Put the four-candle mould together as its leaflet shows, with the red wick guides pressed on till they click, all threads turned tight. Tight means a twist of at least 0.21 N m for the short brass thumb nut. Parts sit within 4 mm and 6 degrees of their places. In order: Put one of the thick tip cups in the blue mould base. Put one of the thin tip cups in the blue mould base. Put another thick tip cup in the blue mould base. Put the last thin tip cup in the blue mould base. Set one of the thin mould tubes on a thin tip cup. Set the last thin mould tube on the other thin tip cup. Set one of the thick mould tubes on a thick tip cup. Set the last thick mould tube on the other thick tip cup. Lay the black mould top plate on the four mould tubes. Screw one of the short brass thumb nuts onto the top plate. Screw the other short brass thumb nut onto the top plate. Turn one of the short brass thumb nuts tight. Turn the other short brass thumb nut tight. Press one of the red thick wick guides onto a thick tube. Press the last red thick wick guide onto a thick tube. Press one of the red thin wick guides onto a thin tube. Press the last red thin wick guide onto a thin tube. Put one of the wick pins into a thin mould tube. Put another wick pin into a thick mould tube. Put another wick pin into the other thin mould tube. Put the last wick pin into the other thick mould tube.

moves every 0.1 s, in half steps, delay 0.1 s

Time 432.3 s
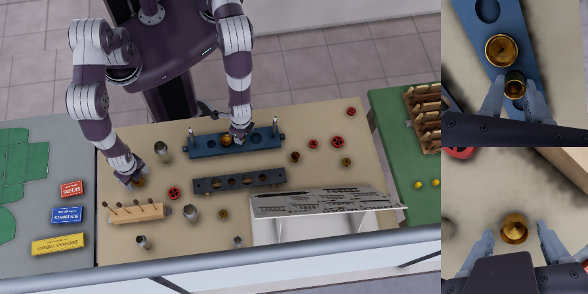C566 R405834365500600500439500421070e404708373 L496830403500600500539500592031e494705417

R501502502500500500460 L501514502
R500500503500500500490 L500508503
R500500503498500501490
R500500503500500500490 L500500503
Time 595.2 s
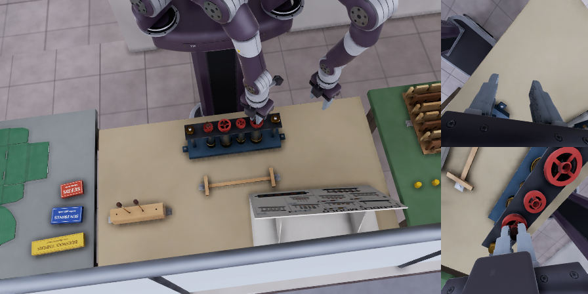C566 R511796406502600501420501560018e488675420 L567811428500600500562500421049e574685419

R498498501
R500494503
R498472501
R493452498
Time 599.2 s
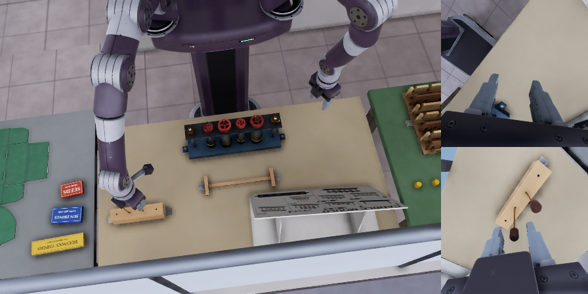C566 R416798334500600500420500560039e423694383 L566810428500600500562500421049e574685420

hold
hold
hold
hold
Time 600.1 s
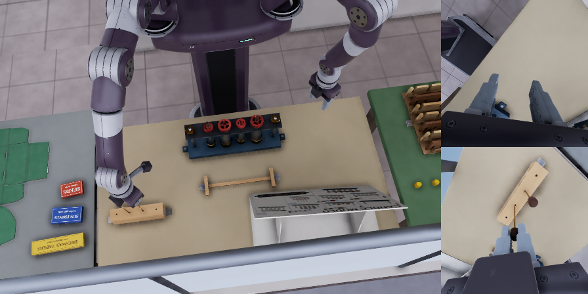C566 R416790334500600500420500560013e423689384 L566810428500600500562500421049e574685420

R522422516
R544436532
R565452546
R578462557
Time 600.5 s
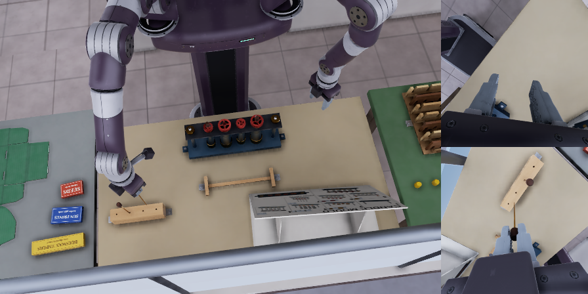C566 R422775338500600500420500560013e426675389 L566810428500600500562500421049e574685420

R585472564
R586478565
R585482564500500500500
R584482562
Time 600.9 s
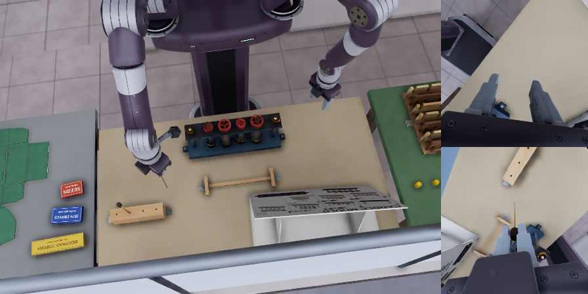C566 R441769351499600499420500560013e437663397 L567810428500600500562500421049e574685420

R585480564
R586480565
R585482564
R585482564
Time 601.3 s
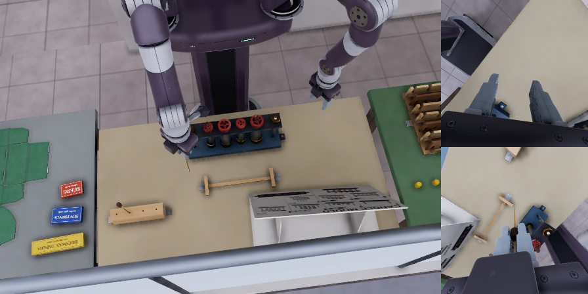C566 R459766364499600499420500560013e447656406 L567810428500600500562500421049e574685420

R585480564
R584478562
R584476562
R584476562
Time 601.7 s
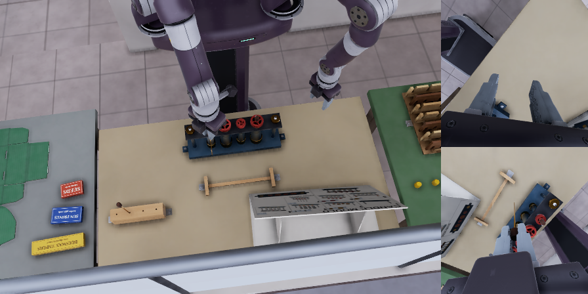C566 R477761378499600499420500560013e456651415 L567810428500600500562500421049e574685420

R580476560
R575476556
R559482546
R540486533
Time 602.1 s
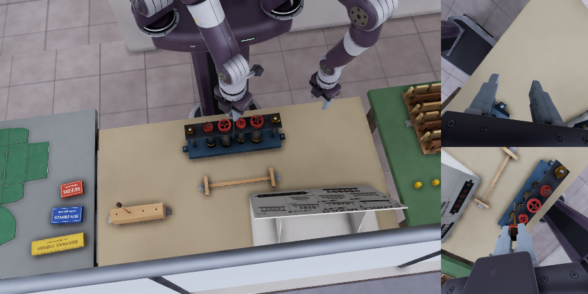C566 R494757390499600499420500560013e464648423 L567810428500600500562500421049e574685420

R519492518
R505496506
R500498503
hold
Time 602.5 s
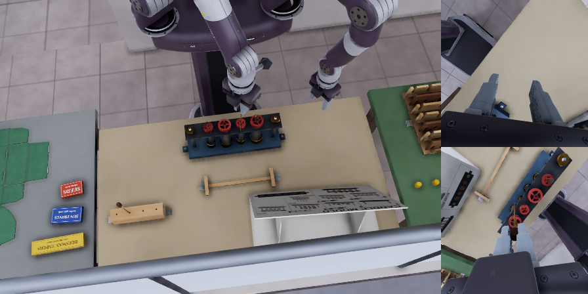C566 R498755393500600500420500560013e466647426 L567810428500600500562500421049e574685419

R498498507
R497498522
R494500539500500497500
R492500549
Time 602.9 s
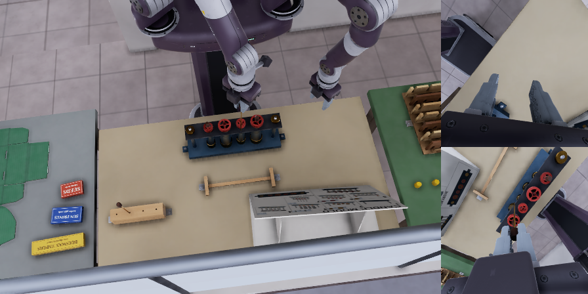C566 R498755396500600500420500560013e466647427 L567810428500600500562500421049e574685420

R491500552
R493502538502500499500
R496502518
R498504504
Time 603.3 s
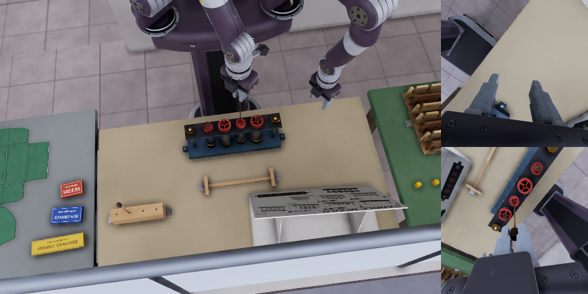C566 R497756404502600500420501560013e465645432 L567810428500600500562500421049e574685420

R497506500
R497508500
R497512502
R497522502
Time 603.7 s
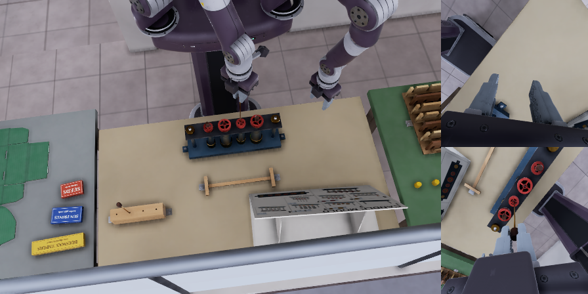C566 R498758404501600500420501560013e465645431 L567810428500600500562500421049e574685420

R497532502
R496548501
R496562501
R496572501
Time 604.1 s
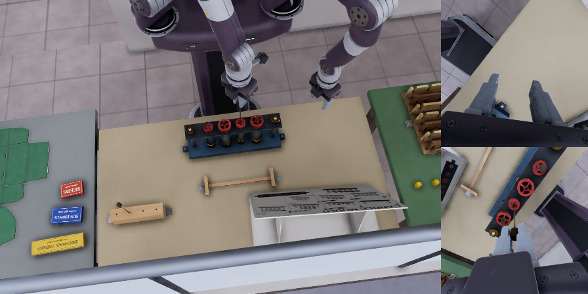C566 R497767404501600501420501560013e469650428 L567810428500600500562500421049e574685420

R497572502
R495574504
R494574502
R496570501
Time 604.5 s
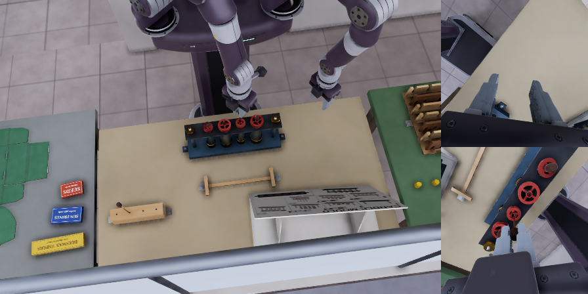C566 R497783404501600501420500560013e476661421 L567810428500600500562500421049e574685419

R496562501
R495548504
R495532504
R494516502
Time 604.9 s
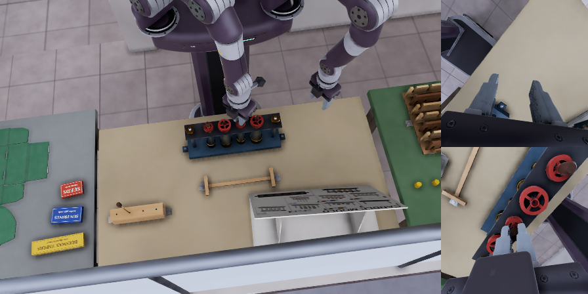C566 R498796404502600500420501560013e480672417 L567810428500600500562500421049e574685419

hold
R494502502
hold
R494502502500500500510
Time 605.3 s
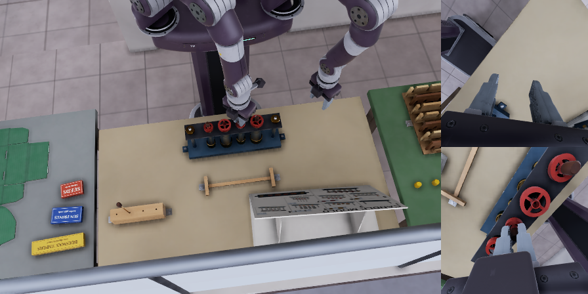C566 R498797404502600500420502560013e481674416 L567810428500600500562500421049e574685419

hold
hold
hold
R500494503
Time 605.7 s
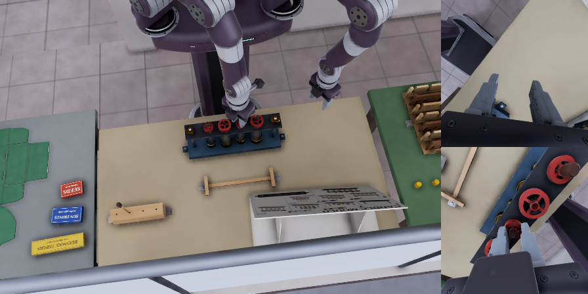C566 R497797404502600500420501561023e481674416 L567810428500600500561500421049e574685419

R498472501
R492452496
R471450482
R449456466
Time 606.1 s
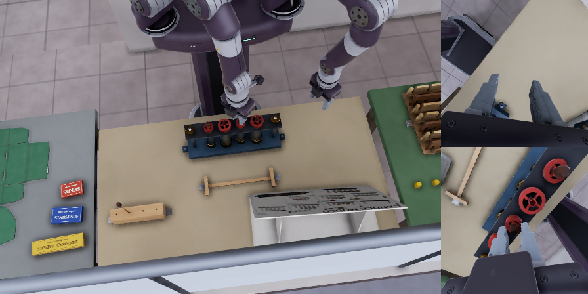C566 R496790403502600500420502560023e479669417 L567810428500600500562500421049e574685420

R429468448
R416482438500500503516
R409492436
R409496436
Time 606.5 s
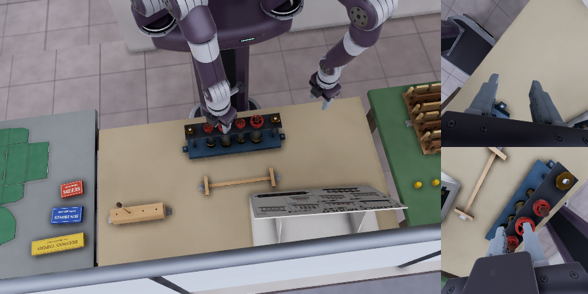C566 R481785391502600500420501560038e467663412 L567810428500600500562500421049e574685419

R408498437
R408498437
R408500434
R408500434
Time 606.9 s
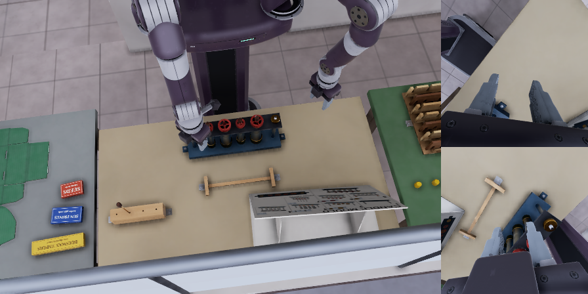C566 R462784376502600500420501560039e453664404 L567810428500600500562500421049e574685420

R408500434
R408500434
R409500436
R409500436
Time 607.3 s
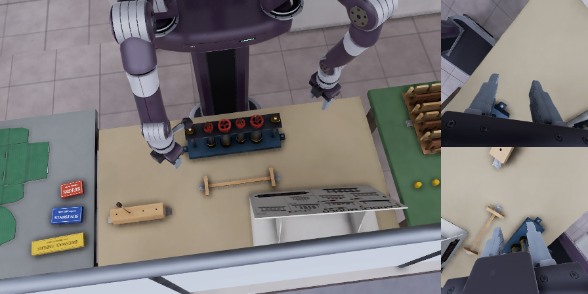C566 R442784362502600501420501560039e440668397 L567810428500600500562500421049e574685420

R409500436498500504500
R409502436
R410502433
R411504434
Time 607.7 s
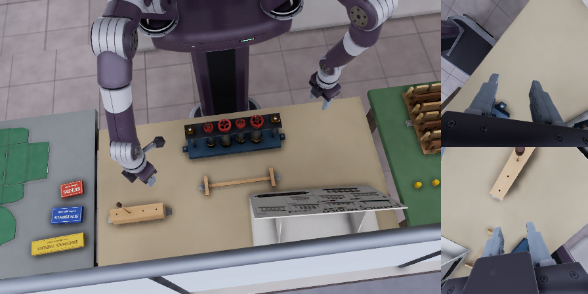C566 R423785347500600500420500560039e429674392 L567810428500600500562500421049e574685420

R413508438
R420514443
R438520457
R460524473
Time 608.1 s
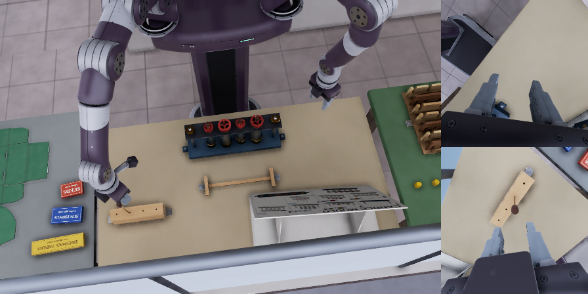C566 R406787334500600501420500560039e418685387 L566810428500600500562500421049e574685420

R482516489
hold
hold
hold
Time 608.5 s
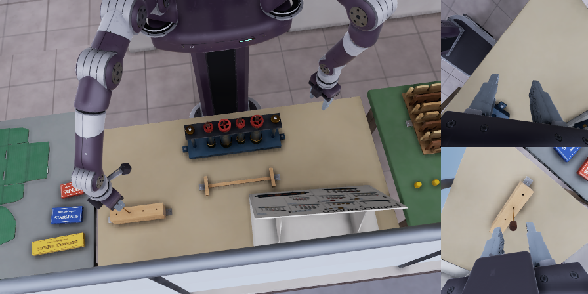C566 R402790331500600500420500560039e415692385 L566810428500600500562500421049e574685420

hold
hold
R500498500
R500498500
hold
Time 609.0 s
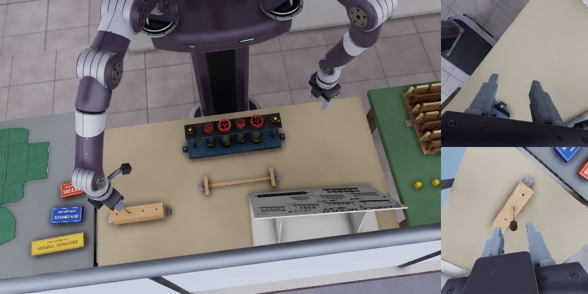C566 R402790331500600500420500560039e416692385 L566810428500600500562500421049e574685420

hold
R502516503
R504534505
R504536505
R502528503
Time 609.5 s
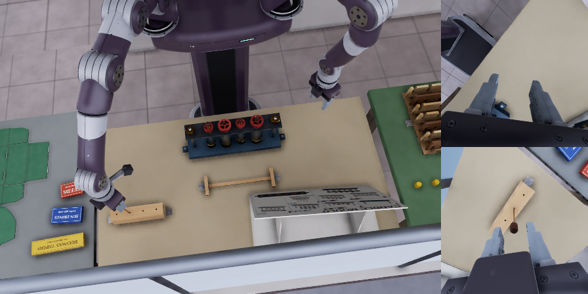C566 R403793331500600500420500560039e416695384 L566810428500600500562500421049e574685420

R500516503
R500504503
hold
R500498503500500500461
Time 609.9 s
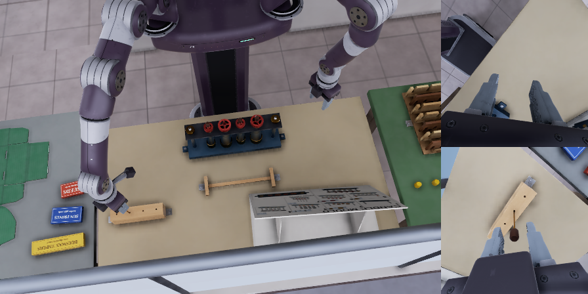C566 R403798331500600500420500560039e416698384 L566810428500600500562500421049e574685420

hold
hold
hold
hold
hold
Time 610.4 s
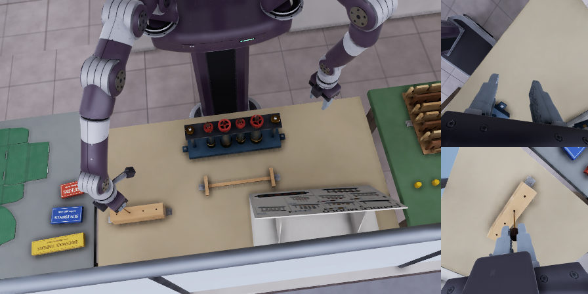C566 R403798331500600500420500560013e416698384 L566810428500600500562500421049e574685420

hold
hold
R500496503
hold
R500498503
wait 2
R501470502
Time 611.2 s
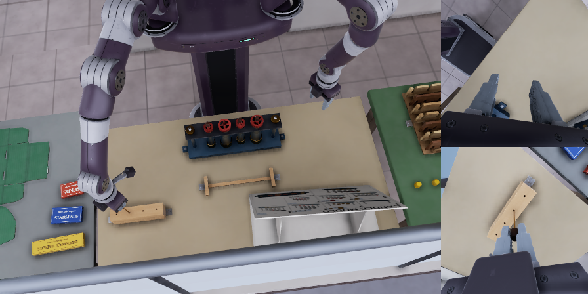C566 R403798332500600500420500560013e416698384 L566810428500600500562500421049e574685420

R500442500
R500420503
R505414506
R522420516
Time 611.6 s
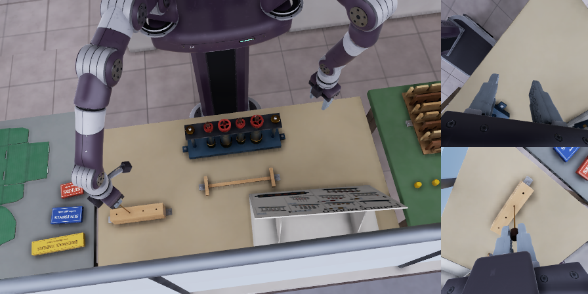C566 R403785332499600499420500560013e416689386 L566810428500600500562500421049e574685420

R541436532
R563452548
R578462557
R584472562
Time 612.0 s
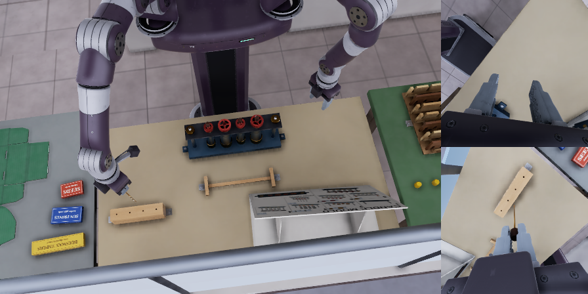C566 R413773339499600499420500560013e421674391 L566810428500600500562500421049e574685420

R586478565
R588480564
R585480564
R585480564
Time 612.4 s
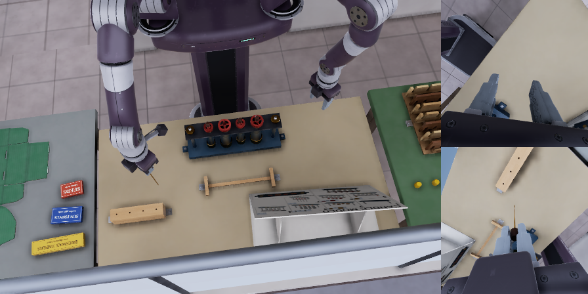C566 R432768352499600499420500560013e432662399 L567810428500600500562500421049e574685420

R585480564
R586480565
R586478565
R584478565
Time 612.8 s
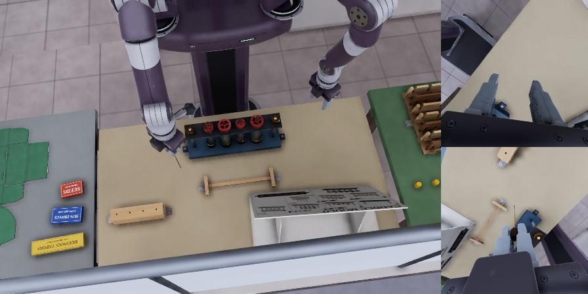C566 R450764366499600499420500560013e442654407 L567810428500600500562500421049e574685420

R585476564
R584476562
R582476563
R581476562
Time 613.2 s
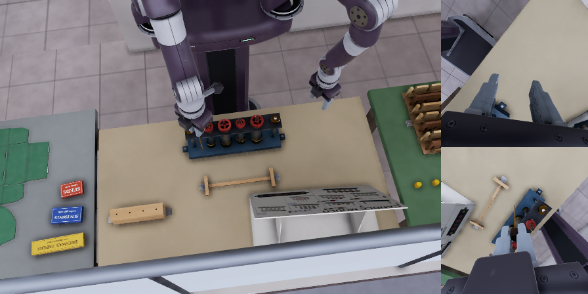C566 R468759379499600499420500560013e451649417 L567810428500600500562500421049e574685420

R575476556
R559480546
R540484533
R519490518
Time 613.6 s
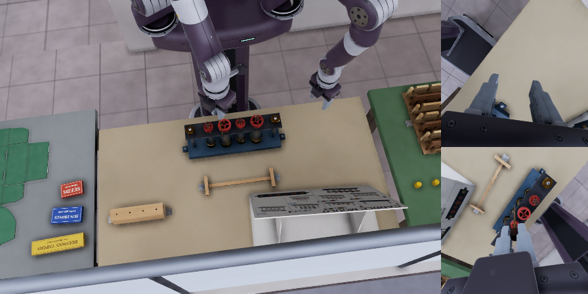C566 R483755390499600499420500560013e457645425 L567810428500600500562500421049e574685419

R506496508
hold
hold
hold
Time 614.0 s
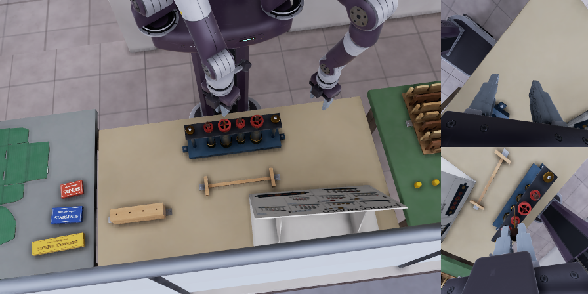C566 R485754391500600500420500560013e458645426 L567810428500600500562500421049e574685419

hold
hold
R496500501
hold
R497498502
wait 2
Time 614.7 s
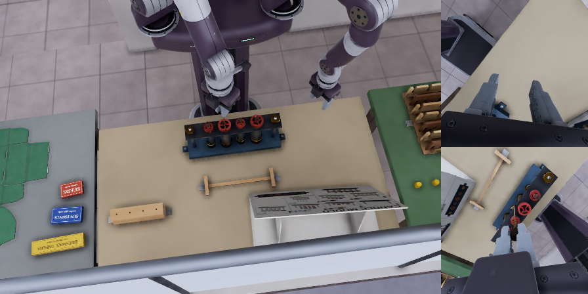C566 R485754391500600500420500560013e458645426 L567810428500600500562500421049e574685420

R495498524
R494500542497500502500
R493500550
R493500550497498502500
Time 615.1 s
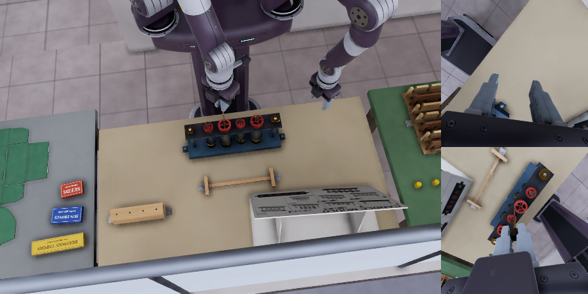C566 R484755396499600498420500560013e458644429 L567810428500600500562500421049e574685420

R492502536
R496504518
R498506507
R497510500
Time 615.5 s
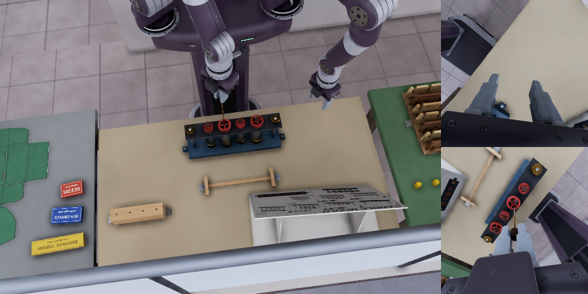C566 R483756403498600497420500560013e457642433 L567810428500600500562500421049e574685419

R497512500
R497516502
R497524502
R497532502
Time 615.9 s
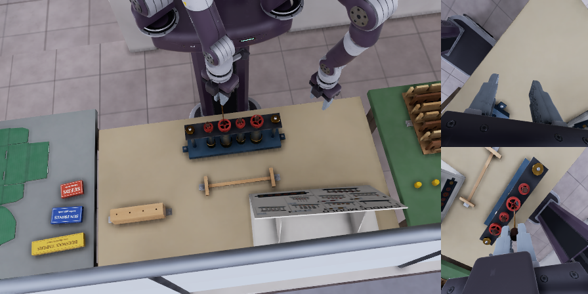C566 R483759402498600498420500560013e459644432 L567810428500600500562500421049e574685419

R497548502
R497564502
R496572501
R496574501
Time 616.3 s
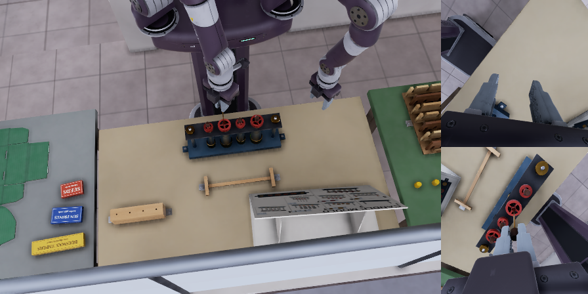C566 R484771402498600498420500560013e464650426 L567810428500600500562500421049e574685420

R495572504
R495572504
R495570504
R495564504
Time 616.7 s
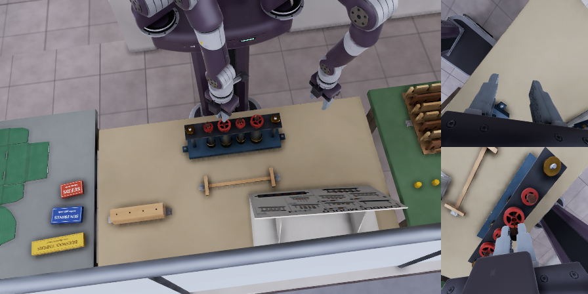C566 R484787402498600498420500560013e470662418 L567810428500600500562500421049e574685420

R495548504
R495532504
R494516502
hold
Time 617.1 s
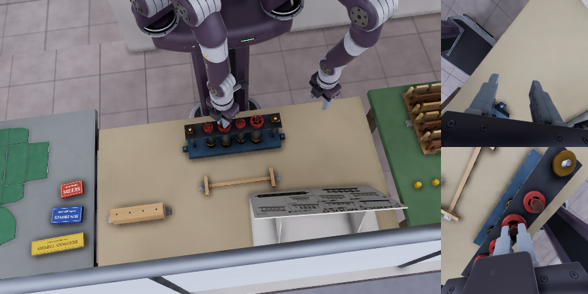C566 R484797402499600497420501560013e473672415 L567810428500600500562500421049e574685420

R494500505
hold
R495500504501500502510
hold
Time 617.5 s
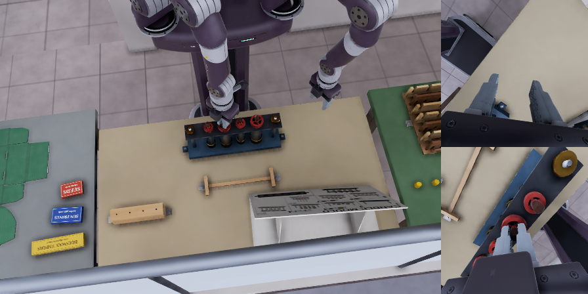C566 R484797402499600497420501560013e473673415 L567811428500600500562500421049e574685419

hold
hold
R498494501
R498476501
